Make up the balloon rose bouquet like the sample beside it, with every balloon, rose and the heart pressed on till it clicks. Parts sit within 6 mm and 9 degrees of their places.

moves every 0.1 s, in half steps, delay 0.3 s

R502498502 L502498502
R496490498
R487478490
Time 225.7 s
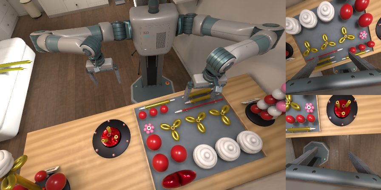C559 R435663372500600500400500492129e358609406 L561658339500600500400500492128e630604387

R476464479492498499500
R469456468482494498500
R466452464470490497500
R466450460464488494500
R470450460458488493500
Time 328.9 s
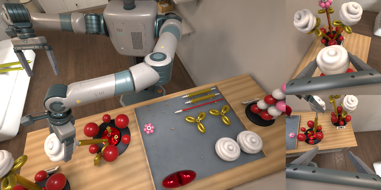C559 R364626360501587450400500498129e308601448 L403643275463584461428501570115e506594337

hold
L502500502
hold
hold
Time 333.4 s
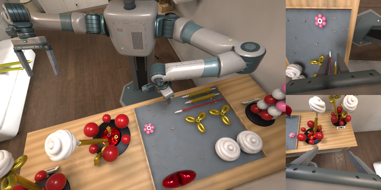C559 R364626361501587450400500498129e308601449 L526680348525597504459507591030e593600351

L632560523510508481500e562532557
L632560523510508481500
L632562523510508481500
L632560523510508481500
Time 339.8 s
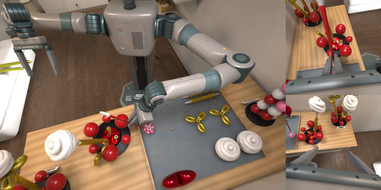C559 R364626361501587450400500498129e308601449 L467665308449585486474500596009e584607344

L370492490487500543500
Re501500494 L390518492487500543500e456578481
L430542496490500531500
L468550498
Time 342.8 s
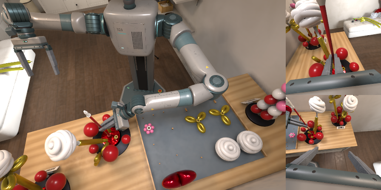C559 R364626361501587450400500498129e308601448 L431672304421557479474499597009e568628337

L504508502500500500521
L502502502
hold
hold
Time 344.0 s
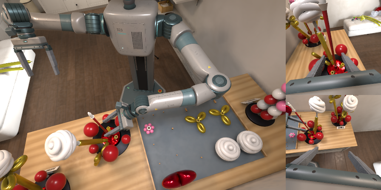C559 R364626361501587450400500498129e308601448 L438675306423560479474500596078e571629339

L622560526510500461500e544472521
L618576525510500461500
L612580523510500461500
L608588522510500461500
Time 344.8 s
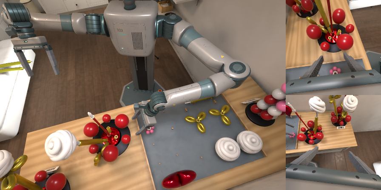C559 R365625361501587450400500498129e308601448 L477694314454588487473500596086e588619346

L557556512506500479500
L533532510504500486500
hold
hold
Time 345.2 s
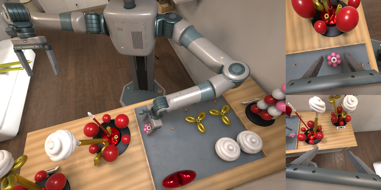C559 R365626361501587450400500498129e308601448 L492709317472596492473500596086e589621347

hold
L500510500
L500524500
L500536500
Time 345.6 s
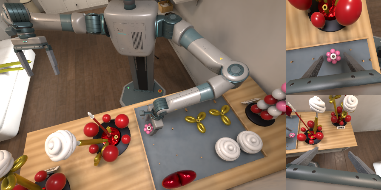C559 R365626361501587450400500498129e308601448 L494711317475597493473500596086e589621347

L500536500
L500528502
L500516502
L502506502
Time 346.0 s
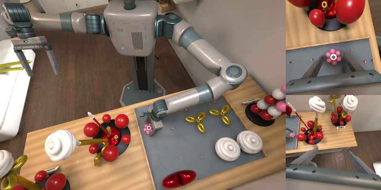C559 R365626361501587450400500498129e308601448 L494716317475597493473500596086e588624346

hold
hold
L502500502498500500473
hold
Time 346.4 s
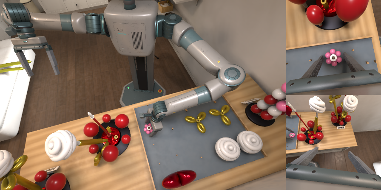C559 R365626361501587450400500498129e308601448 L494718317475597493473500596086e587625346

hold
hold
L502488502
L502468502502500500494
L500436500
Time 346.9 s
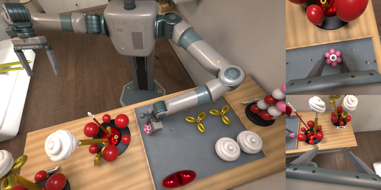C559 R365626361501587450400500498129e308601448 L494718317476597492473501596065e587625346

L500402500e506444501
L498376502500500498500e500426500
L494364501501500494500
L488362503503500492500
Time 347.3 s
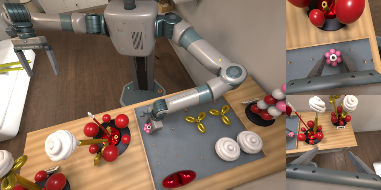C559 R365626360501587450400500498129e308601448 L494710317475597493473500596065e588621346

L482362498503500492500
L474362495503500492500e465422490
L468364494503500492500e455418489
L460366496503500492500
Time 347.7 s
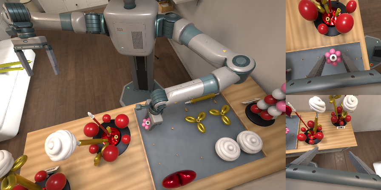C559 R365626361501587450400500498129e308601449 L492690317478597493473500596065e588610346

L454368495503500492500
L451370492503500492500
L447372492501500492500e423426489
L443374490501500492500e416424493
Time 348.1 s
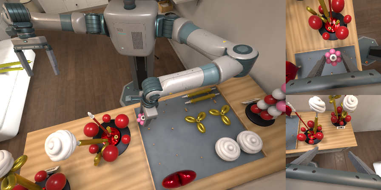C559 R365626361501587450400500498129e308601448 L487667316482598495473500596065e581597345

L439376489501500492500e410426494
L435378489501500492500e404430497
L429382488501500492500e396436498
L421390487501500492500e385442501
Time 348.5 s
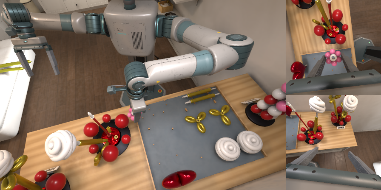C559 R364626360501587450400500498129e308601448 L477646314487599496473500596065e569584343

L413398484501500492500e373448504
L401412483501500492500e358456508
L389428482501500494500e344468511
L382450479501500492500e329486513
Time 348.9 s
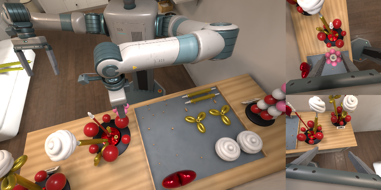C559 R364626361501587450400500498129e308601448 L463624311493600498473500596065e546570343

L376472478501500492500e323500520
L396498480501500494500
L433526488
L472534495
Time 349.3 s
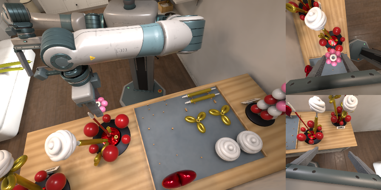C559 R364626361501587450400500498129e308601448 L446614308497600500473500596065e527566344

L498526498498500500500
hold
L504502502500500500500
hold
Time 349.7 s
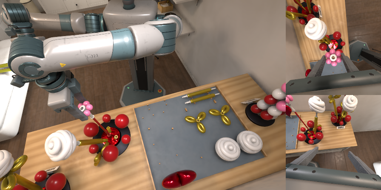C559 R364626360501587450400500498129e308601448 L434618305499600500473500596065e508569345

hold
hold
hold
L508498501
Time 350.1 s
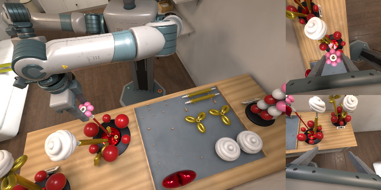C559 R364626361501587450400500498129e308601448 L434619305499600500473500596065e508569345

hold
hold
hold
L502510504502500500500
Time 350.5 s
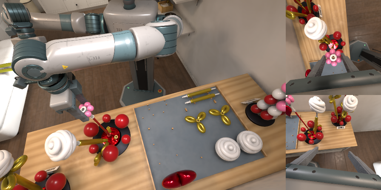C559 R364626361501587450400500498129e308601448 L434619305499600500473500596065e508569345

L502522504
L502528504
L502526502
L502518502
L502516502500500504500
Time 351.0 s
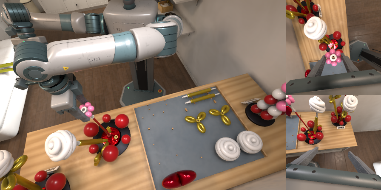C559 R364626361501587450400500498129e308601448 L434620305499600501473499596065e508570345

L504510502496500514500
L506508503493500525500
L506504503490500535500e597508481
L508502503490500539500
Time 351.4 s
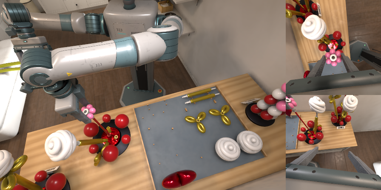C559 R364626361501587450400500498129e308601448 L434624305499600501473499596065e510572343

L506502505492500531500
L504504504496500522500
hold
hold
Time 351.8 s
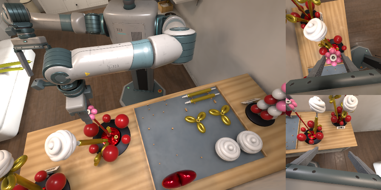C559 R365626361501587450400500498129e308601448 L434626305483598495473500596065e524573341

L502498502500500502500
L504498502
hold
L504502502
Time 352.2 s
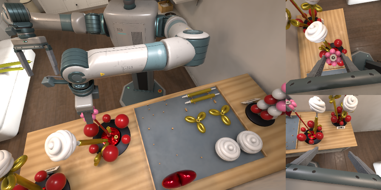C559 R364626361501587450400500498129e308601448 L434627306473596493473499596065e531575339

L502514502
L502526502
L502528502
L502520500
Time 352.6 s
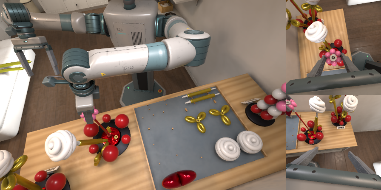C559 R365626361501587450400500498129e308601448 L435627306473596493473499596065e532575339

L504510502
L504504502498500500521
hold
L502500502
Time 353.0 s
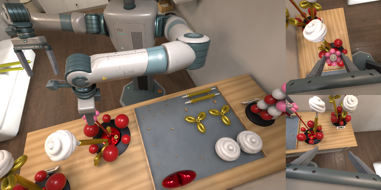C559 R364626360501587450400500498129e308601448 L434631305473596493473499596065e533578338

hold
L502496502
L508480505
L514460504502500502500
L526438499503502512500e534486506
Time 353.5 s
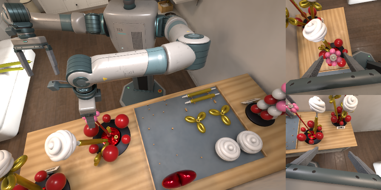C559 R364626361501587450400500498129e308601448 L434632305473596493473500596086e533578338

R506496501 L542428487505504525500e566500503
R514496483 L560440466506506537500e599528497
R525496460 L574464446507508543500e612562490
R541500424496500496500 L578494430507508547500e612586488
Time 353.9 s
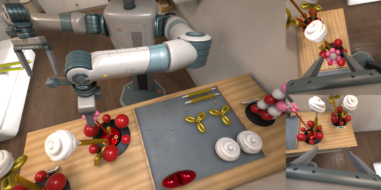C559 R364626361501587450400500498129e308601448 L436627306472596493474499596086e534576339

R554504395495498491500e517470419 L571516423507508547460
R562510380491498487500e524470410 L548534431507508547460
R564508374492498485500 L519544442507506545460
R566510375490498485500 L487556456507506545482
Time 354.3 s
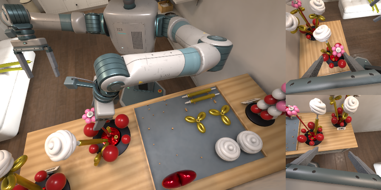C559 R367625355501586450400501498129e309598443 L446619298450587498479490597086e552583338

R567508373490500483500 L462566464507506545500
R569510371488500485500 L439578473507508547500
R569508371488498483500 L422584479507508547500
R569508371488498485500e543504404 L411586486507508547500
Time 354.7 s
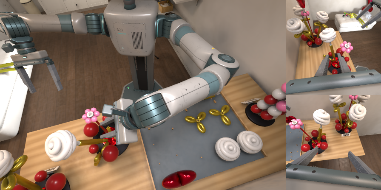C559 R378627334509584447400509497129e314594427 L451626287429570504487481597036e563601336

R567508371488498483500e547504407 L405582489507506545500
R567508373490498485500 L402578493507506545500
R564506378490498485500 L404572497507504541500e407616508
R554504397489500487500 L415554503505504531500e413584508
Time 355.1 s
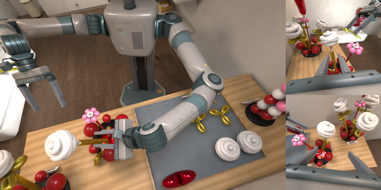C559 R391629309518579442402519495129e322594407 L437642282412546512500474597036e555630334

R543502422491500489500 L433532507502502518500e431546504
R525500457 L459510507
hold
hold
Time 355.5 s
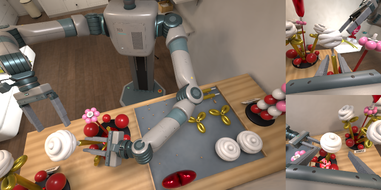C559 R400631291525575439404526493129e328595396 L423653281405526516508471595036e543644334

hold
hold
R507510491 L492502503
R513522477 L479502506
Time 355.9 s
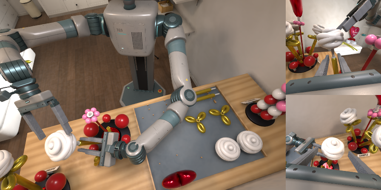C559 R403631285527573437405529493129e331596392 L417655282404523517510471595036e539646335

R518540464 L465506508
R519548454 L461508508
R521548456 L461508508502500502500
R518540464 L465506508
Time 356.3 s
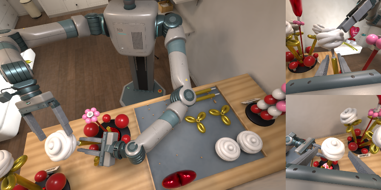C559 R403633284527573437405529493129e332597391 L416655282404523517510471595036e538646335

R515526477 L477502506
R509512489 L485500506
R504502496
hold
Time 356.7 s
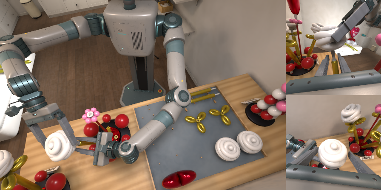C559 R407642275527573438405529493129e336601384 L409657283404522517510470595036e531648335

hold
R502498502500500500483 L502498502500498500481
hold
R502498502
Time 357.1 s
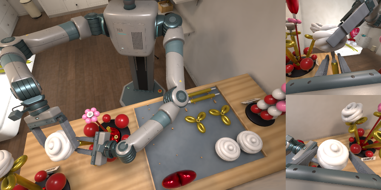C559 R407643274527573437405529493129e337601384 L407657283404522517510471595036e530648335

hold
L504498502
R504498502500500500504 L504502504
L504502504500500500494
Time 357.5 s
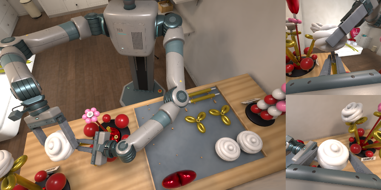C559 R407643274527573437405529493118e337601384 L407657283404522516509471595017e530648335

L504502504
hold
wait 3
R502494502
R500490500
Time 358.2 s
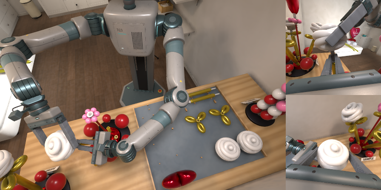C559 R407643274527573437405529493118e337601384 L407658283404522516509471595011e531648335

R500486500
R498482498
R496478498
R496474498
R494472497
R494470495 L506508505
